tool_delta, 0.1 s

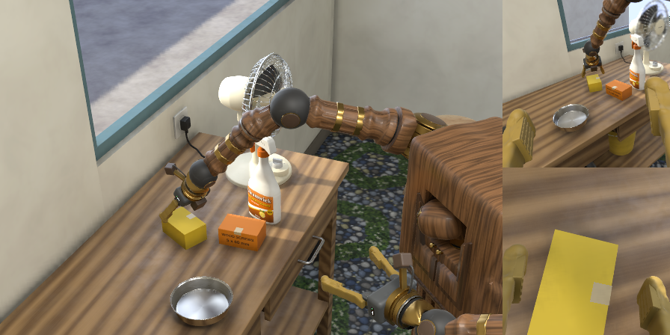R -219 1105 1555, -36 82 45, 77 -1 64, 100. L 161 840 980, -56 7 83, 82 -11 56, 100. Camera 1190, -1 53 85, 100 3 0

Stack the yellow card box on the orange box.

R498500503 L500500500500500500500
